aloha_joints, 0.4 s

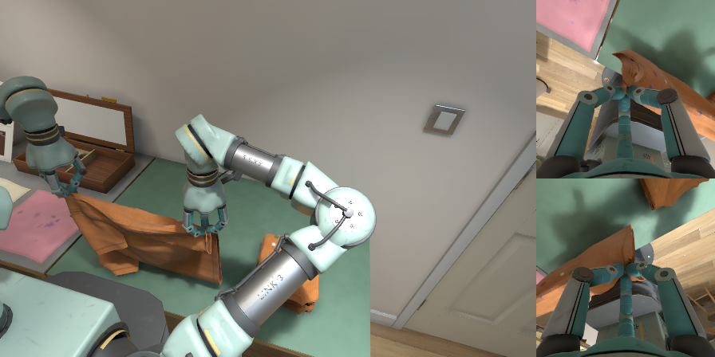R joints 120 40 -88 120 -99 119 12, 364 -158 271, 0 0 -100, -87 -50 0, 4, tips 0 -10 143, 8 4 143, -9 6 143. L joints 113 46 -78 120 -110 134 0, 366 205 271, -1 0 -100, 87 -50 -1, 0, tips 0 9 143, 6 -6 143, -5 -5 142. Torso joints 262. Base. Camera -70 -363 819, 76 13 -63, 25 -96 10
[1.967, 0.808, -1.353, 2.099, -1.927, 2.340, 0.001, 0.00, 0.000, 0.009, 0.143, 0.006, -0.006, 0.143, -0.005, -0.005, 0.142, 2.102, 0.692, -1.528, 2.093, -1.734, 2.082, 0.216, 0.03, 0.000, -0.010, 0.143, 0.008, 0.004, 0.143, -0.009, 0.006, 0.143, 0.262, 0.000, 0.000, 0.000]

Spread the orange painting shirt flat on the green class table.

[1.883, 0.797, -1.420, 2.039, -2.018, 2.249, -0.034, 0.09, 0.000, -0.009, 0.132, -0.015, 0.009, 0.126, 0.015, 0.009, 0.125, 2.018, 0.680, -1.597, 2.032, -1.830, 2.008, 0.176, 0.07, 0.000, 0.007, 0.133, -0.014, -0.008, 0.126, 0.014, -0.008, 0.126, 0.262, 0.000, 0.000, 0.000]
